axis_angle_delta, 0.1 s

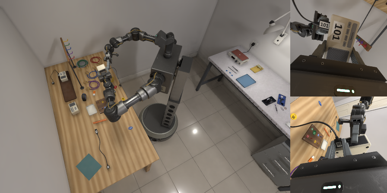R 572 99 339, -32 88 -34, -12 32 94, 22. L 594 165 374, 69 -73 -3, 72 68 -15, 70. Base. Camera -74 998 1450, 16 -53 -83, -94 -33 3

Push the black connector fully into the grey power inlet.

right position: -0.2 0.1 0.1; rotation: -0.70 0.71 0.07 0.4; gripper: 0.0
left position: 0.1 0.2 0.0; rotation: 0.58 -0.34 0.74 0.8; gripper: 6.0
base: 0.0 0.0 0.0
